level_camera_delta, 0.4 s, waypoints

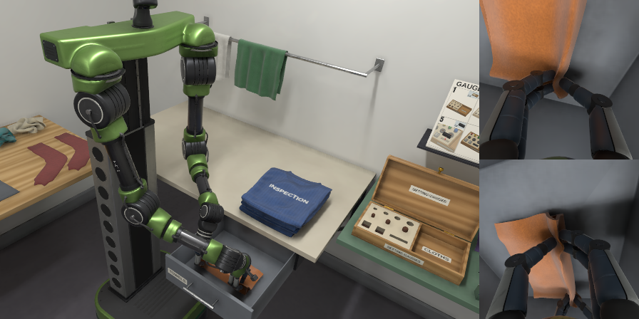R 97 1169 944, 6 99 9, -64 11 -76, 3, tips 0 -12 145, 12 8 146, -12 10 146. L -52 1170 1044, 6 99 10, -47 11 -88, 4, tips 0 8 143, 12 -13 146, -12 -12 146. Base. Camera 1854, 4 53 84, 100 -8 0

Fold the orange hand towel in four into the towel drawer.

R485515476497500501497t500516492i500488495m500487494 L484514478497500502496t500489495i500512495m500512495 B500500500
